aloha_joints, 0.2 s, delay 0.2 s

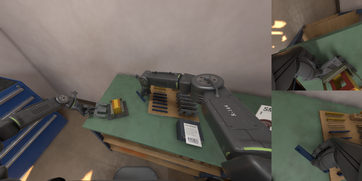R joints 86 15 -109 67 84 -67 112, 598 -43 926, -19 45 -87, 54 -70 -48, 1, tips 13 33 104, 21 46 105, 6 46 105, -9 36 47, -18 35 43. L joints 49 66 -72 82 122 -60 96, 488 286 909, 15 -97 -21, 10 -19 98, 0, tips 13 -32 105, 21 -44 106, 6 -46 105, -9 -36 47, -18 -35 42. Torso joints 792. Base. Head 0 46. Camera 136 2 1463, 69 0 -72, 0 -100 0
[0.856, 1.148, -1.260, 1.424, 2.122, -1.041, 1.679, 0.01, 0.013, -0.032, 0.105, 0.021, -0.044, 0.106, 0.006, -0.046, 0.105, -0.009, -0.036, 0.047, -0.018, -0.035, 0.042, 1.504, 0.258, -1.898, 1.165, 1.461, -1.169, 1.956, 0.01, 0.013, 0.033, 0.104, 0.021, 0.046, 0.105, 0.006, 0.046, 0.105, -0.009, 0.036, 0.047, -0.018, 0.035, 0.043, 0.792, 0.000, 0.000, 0.000, 0.000, 0.800]

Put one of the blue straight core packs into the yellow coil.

[0.839, 1.152, -1.255, 1.430, 2.151, -1.036, 1.685, 0.00, 0.018, -0.052, 0.096, 0.017, -0.033, 0.102, 0.004, -0.038, 0.100, -0.009, -0.036, 0.047, -0.018, -0.035, 0.043, 1.447, 0.190, -1.849, 1.180, 1.569, -1.173, 2.256, 0.00, 0.014, 0.047, 0.099, 0.019, 0.038, 0.102, 0.005, 0.038, 0.101, -0.009, 0.036, 0.047, -0.018, 0.035, 0.043, 0.789, 0.000, 0.000, 0.000, 0.002, 0.799]
